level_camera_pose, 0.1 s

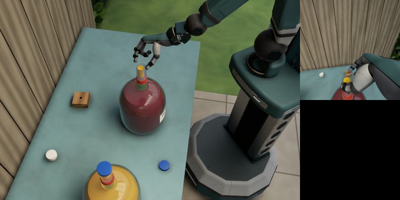R -29 830 759, -43 75 -50, -78 -3 63, 23, tips 15 20 124, 15 73 125, 6 43 74. Base. Camera 1202, 0 81 58, 100 0 0
R493707440457575450422497563023t500500500i500500500m500500500 B500500500

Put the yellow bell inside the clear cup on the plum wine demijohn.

R494706441456575450423497563022
